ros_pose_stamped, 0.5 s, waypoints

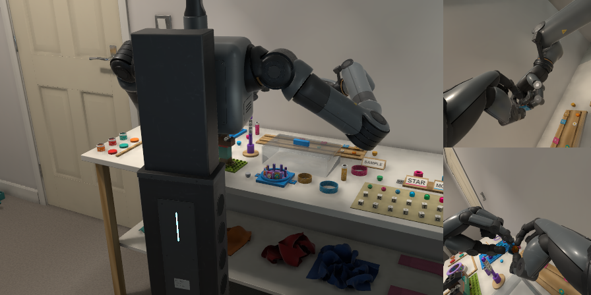R 497 -235 235, -16 84 -52, 95 27 14, 6, tips 17 29 107, 25 60 109, 6 44 66, -13 41 59. L 483 -220 267, 46 -48 -75, -45 60 -66, 10, tips 17 -28 123, 25 -65 125, 6 -44 75, -13 -40 66. Base. Camera -1179 -462 725, 88 29 -38, 30 -95 -3
right_pose: {position: {x: 0.4967, y: -0.2348, z: 0.2349}, orientation: {x: -0.496, y: -0.718, z: -0.342, w: 0.349}}
right_gripper: {position: 0.0061}
right_thumb: {thumb_x: 0.0172, thumb_y: 0.0294, thumb_z: 0.1074}
right_index: {index_x: 0.0252, index_y: 0.0605, index_z: 0.1094}
right_middle: {middle_x: 0.0056, middle_y: 0.0436, middle_z: 0.0657}
right_ring: {ring_x: -0.0134, ring_y: 0.0414, ring_z: 0.0588}
left_pose: {position: {x: 0.4830, y: -0.2203, z: 0.2667}, orientation: {x: -0.311, y: 0.881, z: -0.323, w: 0.150}}
left_gripper: {position: 0.0097}
left_thumb: {thumb_x: 0.0168, thumb_y: -0.0283, thumb_z: 0.1233}
left_index: {index_x: 0.0251, index_y: -0.0650, index_z: 0.1245}
left_middle: {middle_x: 0.0056, middle_y: -0.0439, middle_z: 0.0749}
left_ring: {ring_x: -0.0131, ring_y: -0.0401, ring_z: 0.0664}
base: {forward: 0.0000, left: 0.0000, turn_left: 0.000}

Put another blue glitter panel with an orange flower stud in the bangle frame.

right_pose: {position: {x: 0.4967, y: -0.2348, z: 0.2348}, orientation: {x: -0.496, y: -0.718, z: -0.342, w: 0.349}}
right_gripper: {position: 0.0000}
right_thumb: {thumb_x: 0.0181, thumb_y: 0.0333, thumb_z: 0.1057}
right_index: {index_x: 0.0252, index_y: 0.0571, index_z: 0.1076}
right_middle: {middle_x: 0.0056, middle_y: 0.0437, middle_z: 0.0656}
right_ring: {ring_x: -0.0132, ring_y: 0.0410, ring_z: 0.0590}
left_pose: {position: {x: 0.4902, y: -0.2294, z: 0.2505}, orientation: {x: -0.314, y: 0.880, z: -0.325, w: 0.149}}
left_thumb: {thumb_x: 0.0171, thumb_y: -0.0277, thumb_z: 0.1233}
left_index: {index_x: 0.0250, index_y: -0.0651, index_z: 0.1245}
left_middle: {middle_x: 0.0056, middle_y: -0.0441, middle_z: 0.0748}
left_ring: {ring_x: -0.0133, ring_y: -0.0402, ring_z: 0.0659}
base: {forward: 0.0001, left: 0.0000, turn_left: 0.000}
